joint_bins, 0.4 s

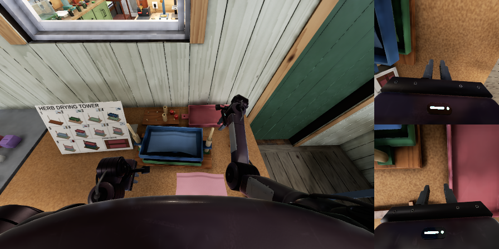R joints 28 -8 12 70 21 -99 62, 574 -204 77, -1 26 -97, 100 2 -1, 36. L joints -43 0 1 141 4 -95 85, 255 241 112, 6 0 -100, -100 0 -6, 16. Torso joints 821. Base. Head 0 54. Camera 125 7 722, 58 0 -81, 0 -100 0

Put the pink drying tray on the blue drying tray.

162 122 135 66 125 161 136 84 128 128 128 128 128 128 129 38 128 128 128 128 128 128
